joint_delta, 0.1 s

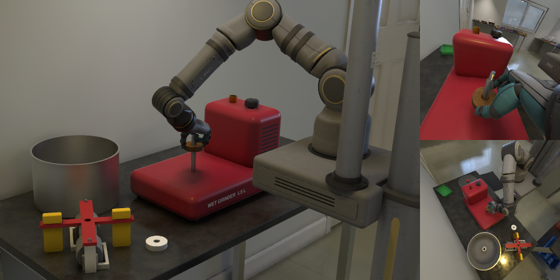R joints -3 55 41 98 110 -88 23, 451 100 161, 45 -23 -86, -45 -89 0, 29, tips 14 11 105, 11 67 105, 5 37 55. Torso joints 587. Base. Camera -670 1234 731, 65 -69 -33, -72 -69 4

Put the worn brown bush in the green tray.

R519437529514534472465485t501535490i505466489m500501498
